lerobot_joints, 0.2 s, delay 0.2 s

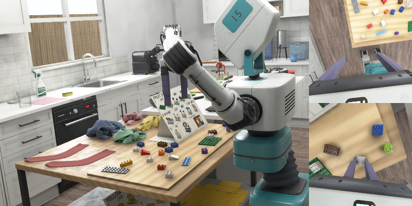R joints 107 84 -118 84 -87 79 -144, 394 -572 30, 0 0 -100, -59 -81 0, 30. L joints 154 40 -112 104 141 -101 60, 326 181 371, 0 0 -100, 0 -100 0, 128. Torso joints 374. Base. Camera -375 1425 657, 53 -82 -20, -85 -53 -8
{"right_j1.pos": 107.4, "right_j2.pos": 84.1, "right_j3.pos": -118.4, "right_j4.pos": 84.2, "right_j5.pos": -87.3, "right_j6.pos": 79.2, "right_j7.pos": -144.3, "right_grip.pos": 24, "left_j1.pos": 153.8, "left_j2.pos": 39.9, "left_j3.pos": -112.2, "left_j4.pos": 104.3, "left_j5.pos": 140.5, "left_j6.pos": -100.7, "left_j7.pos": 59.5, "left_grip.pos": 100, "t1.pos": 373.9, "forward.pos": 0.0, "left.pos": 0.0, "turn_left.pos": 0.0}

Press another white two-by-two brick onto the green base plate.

{"right_j1.pos": 108.5, "right_j2.pos": 84.5, "right_j3.pos": -117.3, "right_j4.pos": 84.6, "right_j5.pos": -87.7, "right_j6.pos": 81.4, "right_j7.pos": -144.3, "right_grip.pos": 15, "left_j1.pos": 153.8, "left_j2.pos": 39.9, "left_j3.pos": -112.2, "left_j4.pos": 104.3, "left_j5.pos": 140.5, "left_j6.pos": -100.7, "left_j7.pos": 59.5, "left_grip.pos": 100, "t1.pos": 373.9, "forward.pos": 0.0, "left.pos": 0.0, "turn_left.pos": 0.0}
